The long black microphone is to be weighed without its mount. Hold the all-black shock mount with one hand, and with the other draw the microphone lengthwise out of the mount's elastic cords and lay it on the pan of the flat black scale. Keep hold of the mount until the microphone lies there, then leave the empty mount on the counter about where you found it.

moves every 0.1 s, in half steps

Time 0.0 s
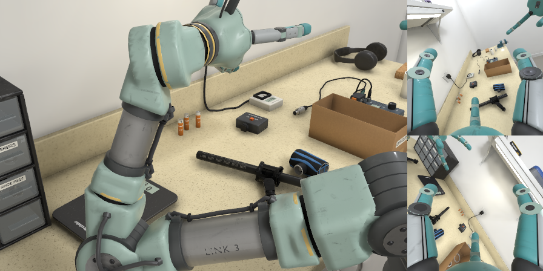C530 R591548446404507529525466591142t500418647i571541647m429541647e697590442 L521552429556507583583491445142t500582647i571459647m429459647e472614366

R503498497t500501500i499500500m501500500 L503498497t500499500i499501500m501501500
R499504499494500500500t500509500i492496500m508496500 L503500500496500499500t500491500i492505500m508505500
R490512501487500499500t500512500i490494500m510494500 L503506506489498497500t500488500i490506500m510506500
R477528506475500497500t500511500i491494500m509494500 L503514514476496496500t500489500i490505500m510506500
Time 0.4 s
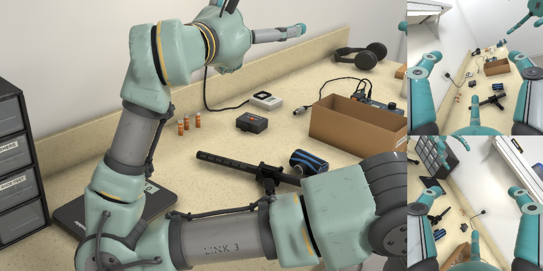C530 R590549446405509528525470592127t500428647i562536647m438536647e697590442 L521553430555509583583488446127t500572647i562464647m438464647e471613366

R465544510462498498500t500508499i491495499m509495499 L504522524463494494500t500492500i490505500m509505500
R455564514449498497500t500506500i491495500m509495500 L505530531452492491500t500494500i490505500m510505500
R446578517439500495500t500505500i491495500m509495500 L505538537443488491500t500495500i491506500m510505500
R442586518434502492500t500506500i490494500m510494500 L507544541439486490500t500495500i491506500m510506500
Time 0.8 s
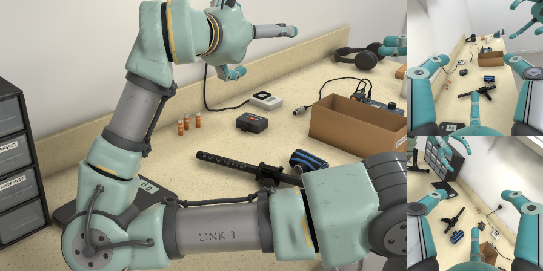C530 R581561449405519523524499597106t500436647i552530647m448530647e690595444 L521560436552530580585470456105t500564647i551470647m449470647e469604364

R439592518432504491500t500507500i490494500m510494500 L505548542436484490500t500493500i490506500m510506500
R438596519432506491500t500508500i490494500m510494500 L505552542436480490500t500492500i490506500m510506500
R438602519434508490500t500508500i496498500m504498500e434554501 L505554542436476493500t500491500i490506500m510506500
R438606519435510488500t500508500i496498500m504498500e432558497 L507558544439472495500t500492500i491505500m509505500
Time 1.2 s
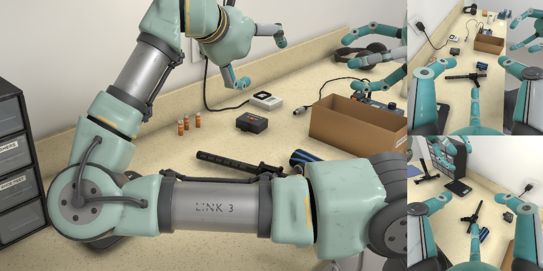C530 R570579453407533516528536589085t500446647i542524647m458524647e679603445 L522570444546556569586452482080t500554647i540477647m461477647e467589363

R440610519435512485500t500508500i497498500m503498500 L507560544441470497500t500492500i496502500m504503500
R442612518438514485500t500497500i498499500m502499500 L508562545443468497500t500492500i496502500m503502500
R443614519439516484500t500507499i487492497m513492497 L507564544445466498500t500493500i499500500
R445616518442518484500t500504500i499499500m501499500 L508568545445464501500t500493499i488507497m512507497
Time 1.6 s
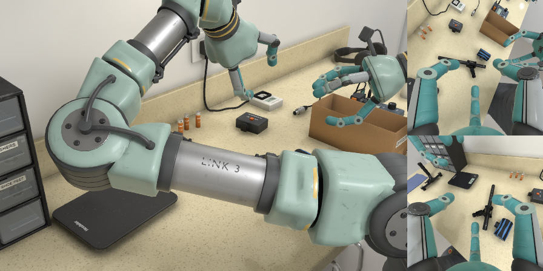C530 R559599456412546508539563567070t500452646i535520646m465520646e669612444 L522582451535577553585450516068t500545647i535479647m465480647e468570366

R446614517445520484500t500510499i491495498m509495498 L507572544445462504500t500497500i499501500m501500500
R448614515448520484500t500501500i506503501m494503501e436546481 L508576545448460507500t500493499i494504499m506503499e543404572
R448616515449520483500 L508578545450458510500t500498500i505497501m495497501e549418587
R450610515452520483500 L508582545453456512500
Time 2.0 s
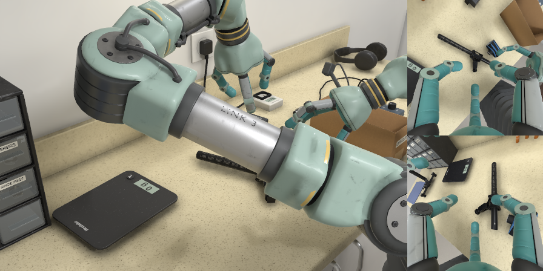C530 R550620459417556501552576539072t500455646i538522646m462522646e658620440 L523597459522592532578464550059t500539646i532482646m469482646e475552377

R456600512459520484500 L507584547455454514500
R467580510468516487500i501501500m499501500 L507588547456454515500
R477558506477512491500 L508590545459454518500
R486534503486506494500 L508586542462456521500
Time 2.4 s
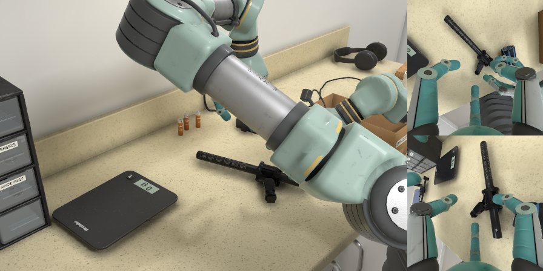C530 R544634461422562497561577519075t500455646i539523647m461523647e650624438 L523613467507599510563488577064t500540646i535480647m466480647e487543396

L507578538466460520500
L507562530474468517500
L504546521482476513500
L504526510489486508500
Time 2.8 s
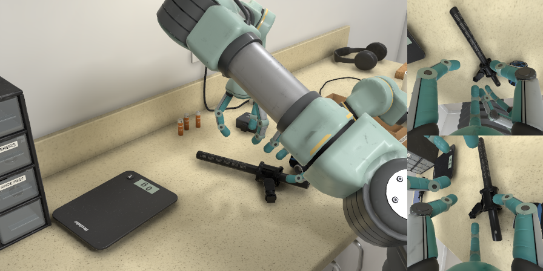C530 R543636461423563496562577517075t500455646i539523647m461523647e649624437 L523624472497600494547507588064t500540646i535480647m466480647e499543412

hold
hold
hold
L501498499
hold
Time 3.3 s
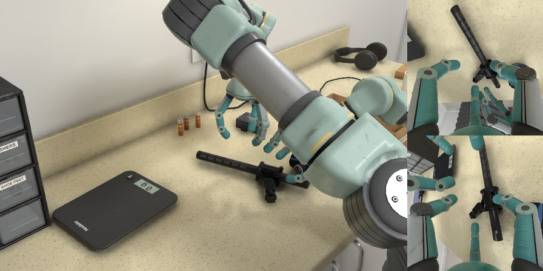C530 R543636461423563496562577517075t500455646i539523647m461523647e649624437 L523625472496600492546509589064t500540646i535480647m466480647e501543415

R504496499
R506494497 L503496497
hold
hold
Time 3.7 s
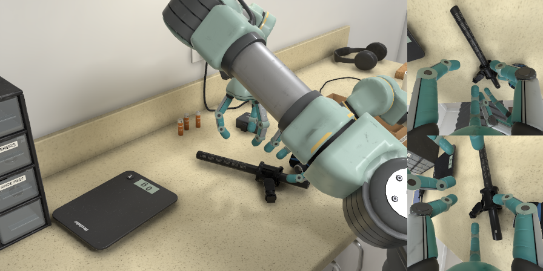C530 R543635461422563496562577517075t500455646i539523647m461523647e649624437 L523625473496600492546509588064t500540646i535480647m466480647e501543415

hold
hold
R499510501
R496524504
R491540508
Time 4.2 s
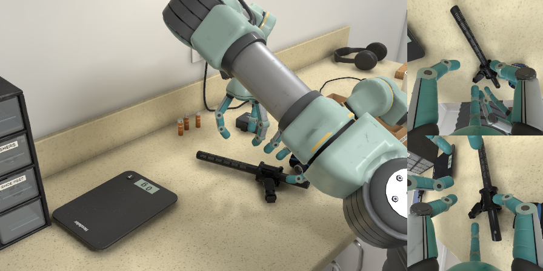C530 R543637462423563496562577517075t500455646i539523647m461523647e649625437 L523625473496600492546509588064t500540646i535480647m466480647e501543415

R490544510
R490540507
R493530504
R496516501
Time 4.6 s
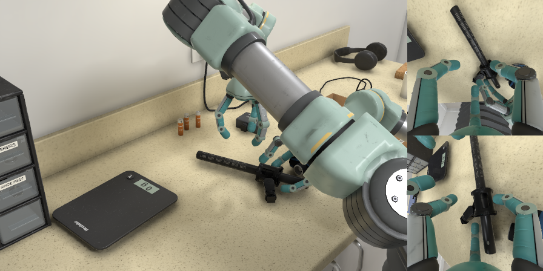C530 R541644463423563496562577517075t500455646i539523647m461523647e647627435 L523625473496600492546509588064t500540646i535480647m466480647e501543415

hold
hold
hold
Rt500504500i496499500m504498500
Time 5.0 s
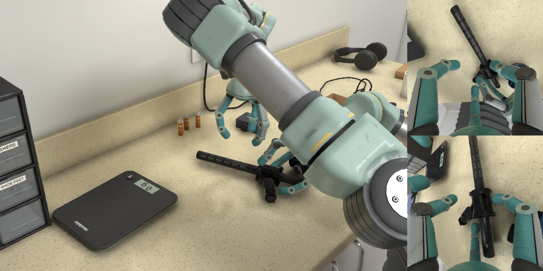C530 R541645464423563496562577518075t500455646i540522647m461523647e647628435 L523625472496600492546509588064t500540646i535480647m466480647e501543415

Rt500505500i495498500
Rt500505500m504498500
R503498497t500505500i495498500m504497500
Rt500505500i495498500m504497500
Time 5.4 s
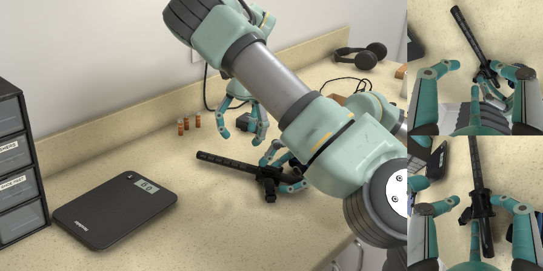C530 R541645464423563496562577518065t500460646i535519647m465520647e647628435 L523625473496600492546509588064t500540646i535480647m466480647e501543415

Rt500505500i499501500m504497500
Rt500505500m505498500
Rt500505500m505498500
Rt500505500m505498500
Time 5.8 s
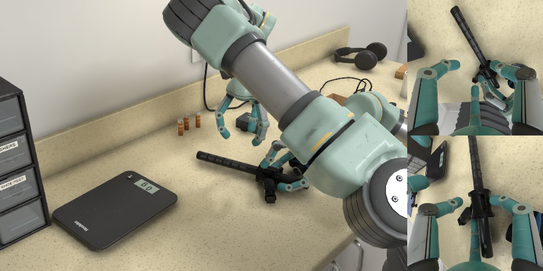C530 R541645464423563496562577517056t500467646i535519647m470517647e647628435 L523625473496600492546509588064t500540646i535480647m466480647e501543415

Rt500505500m504497500
Rt500505500m504497500
Rt500504500m504497500
Rt500504500m504498500
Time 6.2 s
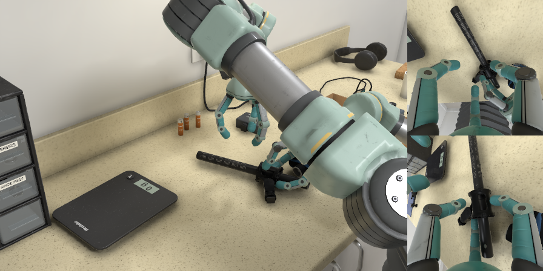C530 R541645464423563496562577517048t500473646i535519647m475514647e647628435 L523625473496600492546509588064t500540646i535480647m466480647e501543415

Rt500504500m505498500
Rt500504500m500500499
Rt500504500m499501500
Rt500504500
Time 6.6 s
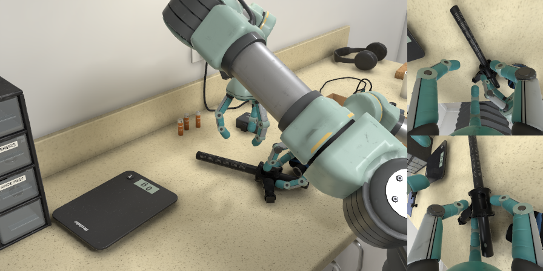C530 R541645464423563496562577517044t500478646i535520647m476514646e647628435 L523625473496600492546509588064t500540646i535480647m466480647e501543415

Rt500504500m499500500
Rt500504500
Rt500504500
Rt500504500
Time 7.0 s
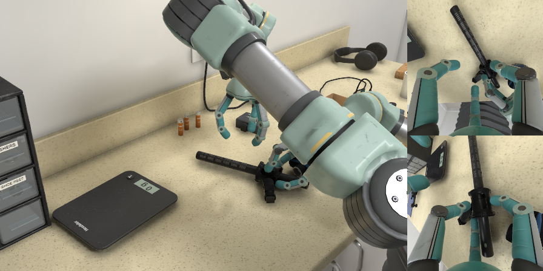C530 R541645464423563496562577517041t500483646i535520647m475514647e647628435 L523625473496600492546509588064t500540646i535480647m466480647e501543415

Rt500504500
Rt500504500
Rt500504498i494497499m506497498
Rt500513493i480489494m519489492
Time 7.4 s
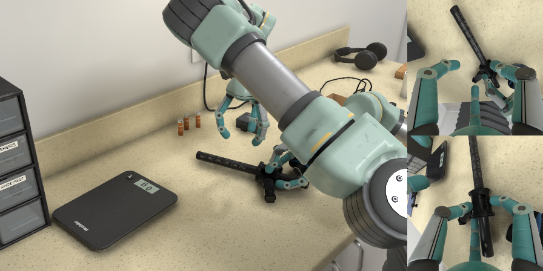C530 R541645464423563496562577517036t500486646i534519647m477513646e647628435 L523625473496600492546509588064t500540646i535480647m466480647e501543415

Rt500522486i468482486m529483483
Rt500524484i465480482m530483481
Rt500516490i467481484m522492488
Rt500513492i472481486m517495491
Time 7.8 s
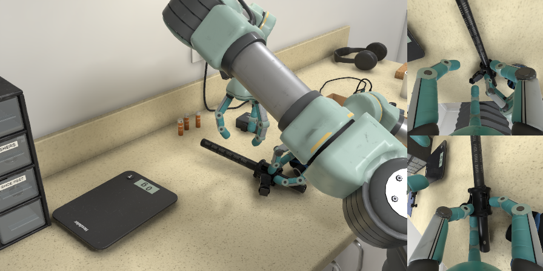C530 R541646464423563496562577517026t500492643i531519646m484506643e647628435 L523625473496600492546509588064t500540646i535480647m466480647e501543415

Rt500510494i475482488m515498493
hold
hold
hold
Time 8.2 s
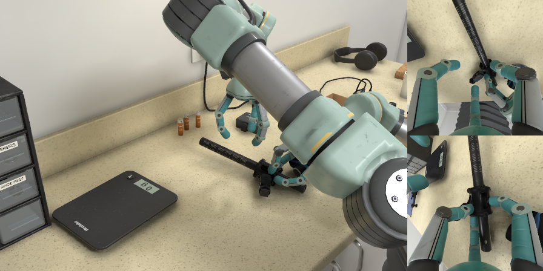C530 R541646464423563496562577517026t500492643i532518646m484507643e647628435 L523625473496600492546509588064t500540646i535480647m466480647e501543415

hold
R501494496i474483488m514498494
hold
hold
Rt501510495i474482488m515499494
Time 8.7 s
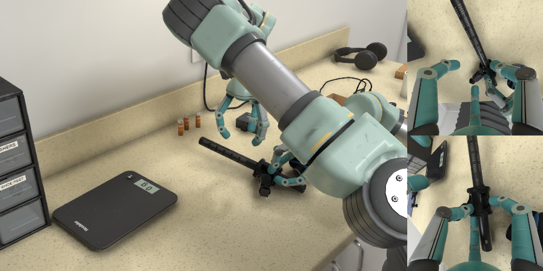C530 R541645464423563496562577517026t500492643i533518646m484508643e647628435 L523625473496600492546509588064t500540646i535480647m466480647e501543415

hold
hold
hold
Rt501510494i472484487m513498494
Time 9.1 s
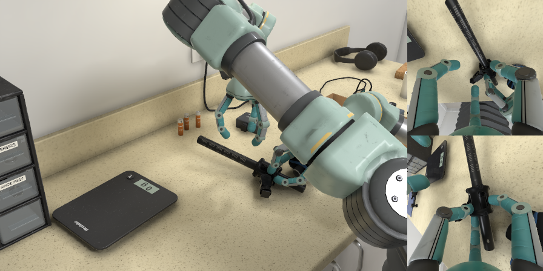C530 R541645464423563496562577517026t500492644i534516646m485509643e647628435 L523625473496600492546509588064t500540646i535480647m466480647e501543415

Rt501509494i472485487 Lt500503500i490506500m511506500
Rt501509494 Li493504502m507504502
Rt502509495 Li493504502m507504502
Rt502509495i471484486 Li492504501m508505501
